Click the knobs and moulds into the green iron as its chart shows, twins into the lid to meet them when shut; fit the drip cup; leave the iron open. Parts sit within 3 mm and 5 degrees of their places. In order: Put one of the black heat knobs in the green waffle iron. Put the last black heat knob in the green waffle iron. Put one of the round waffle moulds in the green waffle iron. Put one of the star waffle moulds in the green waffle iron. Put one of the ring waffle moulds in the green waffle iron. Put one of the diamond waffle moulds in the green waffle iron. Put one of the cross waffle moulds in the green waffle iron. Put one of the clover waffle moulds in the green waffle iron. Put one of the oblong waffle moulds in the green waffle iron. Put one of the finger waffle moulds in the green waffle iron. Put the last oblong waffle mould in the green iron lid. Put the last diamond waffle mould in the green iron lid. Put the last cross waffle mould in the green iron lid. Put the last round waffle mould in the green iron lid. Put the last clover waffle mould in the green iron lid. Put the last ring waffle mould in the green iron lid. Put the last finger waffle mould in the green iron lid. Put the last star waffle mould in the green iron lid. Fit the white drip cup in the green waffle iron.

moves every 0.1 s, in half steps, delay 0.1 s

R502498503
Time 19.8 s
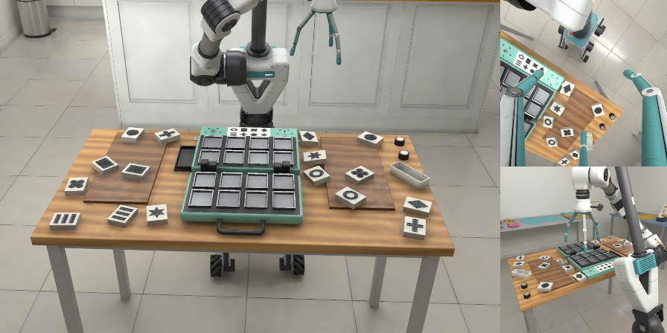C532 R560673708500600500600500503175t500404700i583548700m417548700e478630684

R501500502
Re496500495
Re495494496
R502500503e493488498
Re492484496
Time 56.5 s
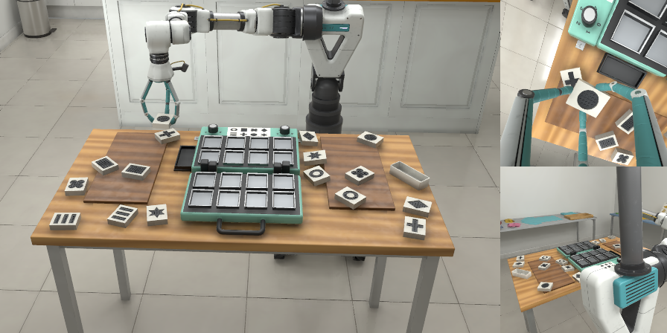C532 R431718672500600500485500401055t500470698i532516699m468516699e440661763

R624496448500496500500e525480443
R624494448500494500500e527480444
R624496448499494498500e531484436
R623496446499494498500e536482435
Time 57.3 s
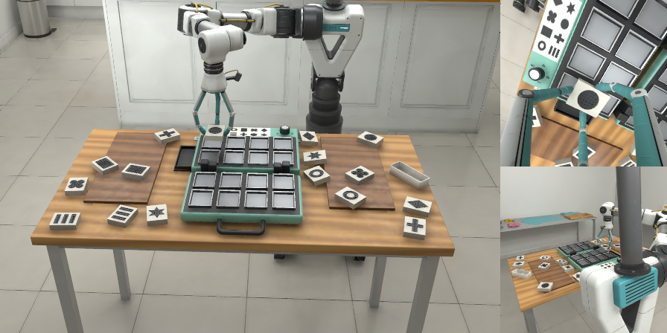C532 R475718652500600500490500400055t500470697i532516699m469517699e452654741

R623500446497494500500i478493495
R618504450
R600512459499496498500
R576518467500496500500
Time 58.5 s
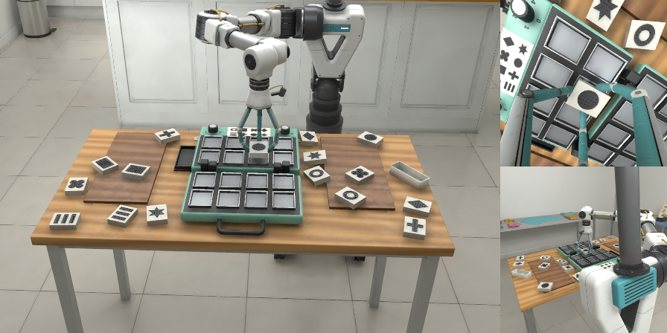C532 R507724637500600500496500400055t500470698i532517699m468517699e468654721

R502496503
hold
hold
R502508503498500501500
R502520503497500502500e497506502
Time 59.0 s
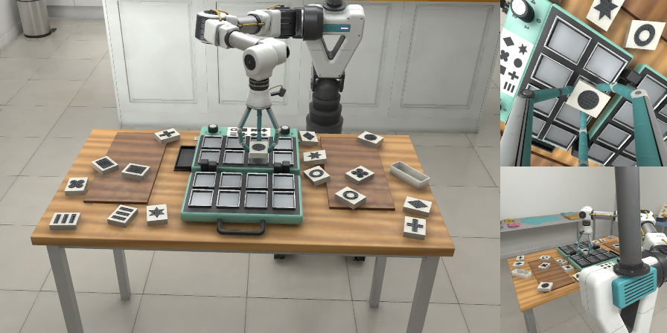C532 R507724637501600500496500400055t500471698i532517699m468517699e468654721

R501524504
R501518502
R501512502
R503508500t500505499i483495496m518495496
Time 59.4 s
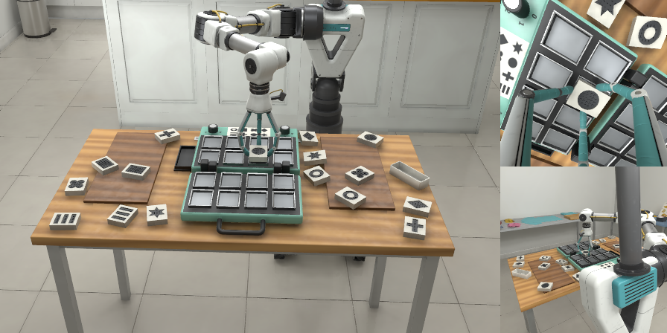C532 R507728637500600499496499400055t500471698i532517699m468517699e467654722

Rt500502500i494498499m506498499
R502496503t500499500i501500500m499500500
Rt500499500i501501500m499501500
Rt500498500i501501500m499501500
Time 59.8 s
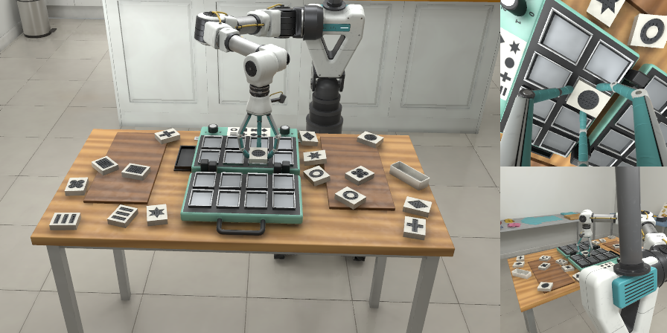C532 R507729637500600499496499400057t500470698i533517699m467517699e467655722

Rt500497500i501501500m499501500
Rt500492500i504503500m496503500
Rt500492501i504503500m496503500
Rt500494501i502502500m498502500
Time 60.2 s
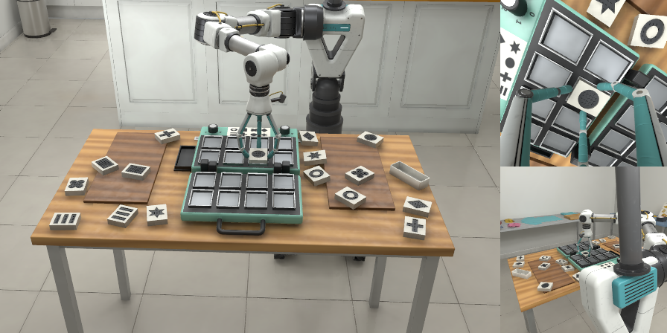C532 R507729637500600499496499400063t500465698i535519699m465519699e467655722

Rt500497501i499501500
Rm501500500
R502488503
R501478502
R502472499i499499500m501500500
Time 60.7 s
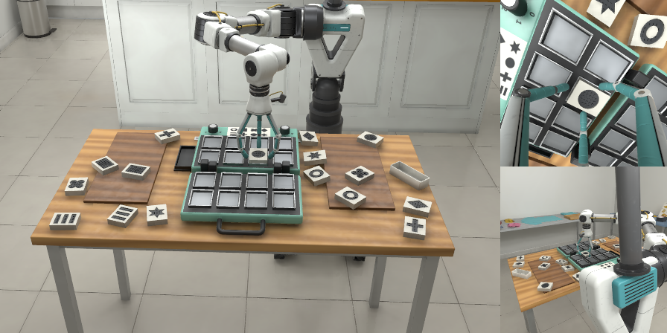C532 R507729637500600499496499400071t500459699i536521699m463521699e467655722

R502474496t500502500i498499500m502499500
R501482492502500499500t500508500i493496500m507496500
R501490489t500501500i499500500m501500500
R501498489t500505499i493496499m507496499
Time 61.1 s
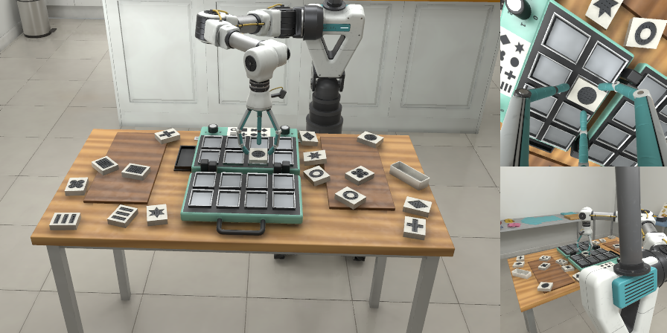C532 R507725636500600499496499400065t500462699i534520699m466519699e468654721

R502502493501500502500t500502500i499499500m502499500
R502510496t500504500i497498500m504498500
R503520500t500503501i497498501m503498501
R501528502t500504501
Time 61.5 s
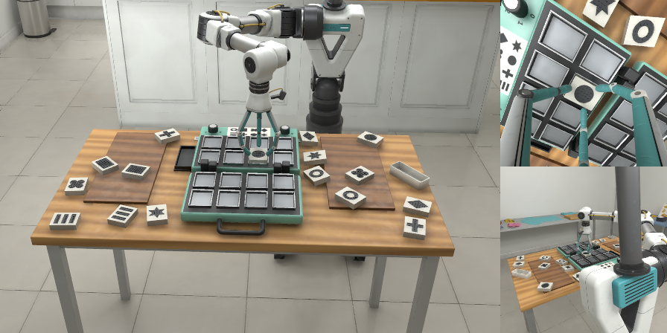C532 R507725634500600500496500400056t500466699i530517699m470517699e470654719

R500532503t500501500i499499500m502499500
R501536502t500508498i490494498m511494498
Rt500515496i482490495m519490495
R500512500t500518497i479488495m522488495e500502500
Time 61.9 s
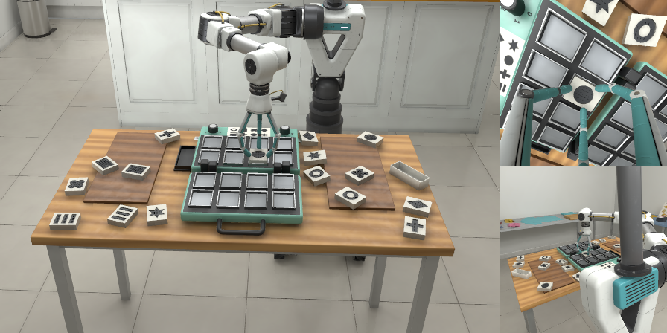C532 R507727634500600499496499400053t500467699i529516699m471516699e470655719

R499490498t500516498m514491497e500490503
R499482496t500495503i515508504m485508504
R501480502497500500500t500485504i519511505m480511505
Rt500487503
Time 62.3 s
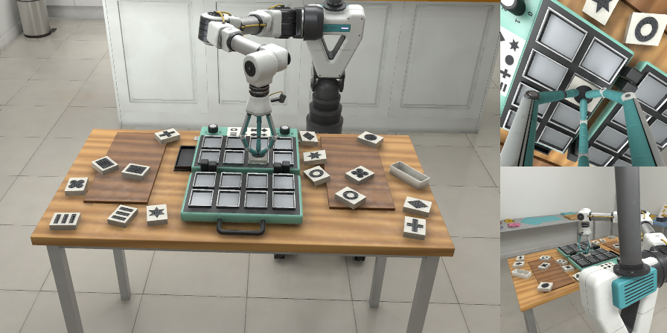C532 R507727634500600501496501400020t500480697i513507695m488507696e471654719

Rt500497500m495503501
hold
R502498503
Rt500501500
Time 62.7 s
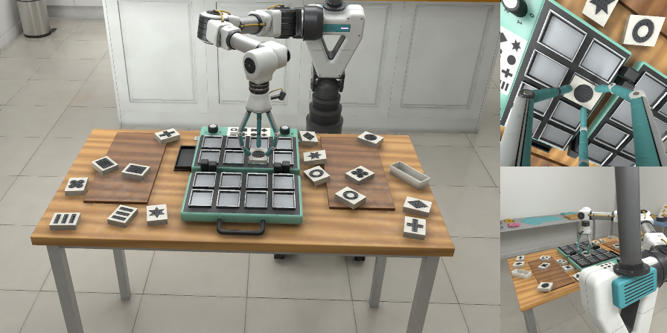C532 R507725634500600500496500400052t500467699i528516699m472516700e470653719

R505490504
R508476504500502500500
R516468505500510500500t500498500i502501500m499501500
R527468509500522497500
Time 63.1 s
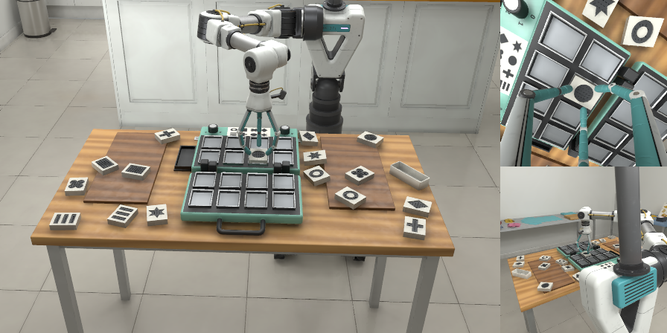C532 R507724634500600500495500400052t500468699i528516699m472516700e470653720

R537476512500532497500t500497500i503502500m497502500
R544480514501540494500t500498500
R548486516501542494500t500497500i503502500m497502500
R549488515501542494500
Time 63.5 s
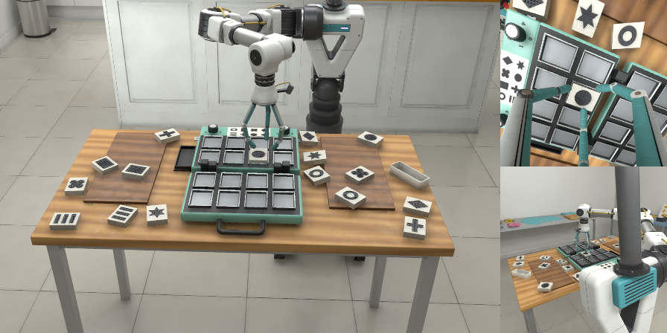C532 R513719636502600500478500402058t500465699i531518699m470518700e471651719

R549492515502542496500t500496500i503501500m497502500e511490494
R549494515502542496500
R549494515504544495500t500496500i503502500m497502500
R549494515504544495500t500498500
